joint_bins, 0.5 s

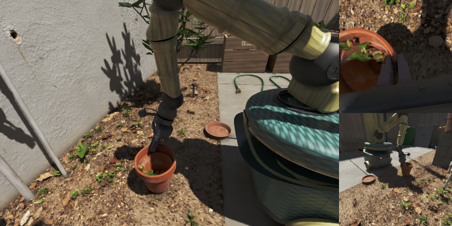R joints -11 58 -17 125 135 35 23, 518 20 150, 37 19 -91, 44 -90 -1, 10. Torso joints 72. Camera 314 455 586, 24 -83 -51, -97 -24 -6

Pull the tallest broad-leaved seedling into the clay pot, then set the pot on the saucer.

141 103 139 134 98 112 148 0 128
